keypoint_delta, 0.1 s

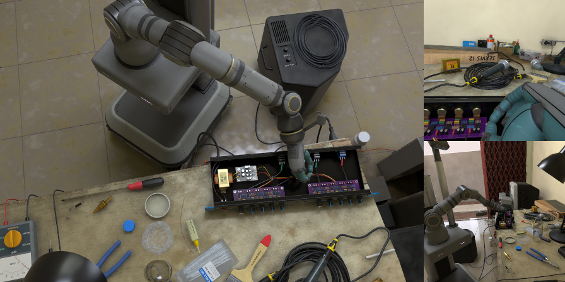R 270 1062 240, 59 74 -32, -37 -10 -92, 0, tips 15 32 90, 16 46 92, 6 36 60. Camera 1806, 0 95 30, 100 0 0

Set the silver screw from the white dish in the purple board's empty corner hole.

R499499498503501507500500498t500501499i500499499m500500500
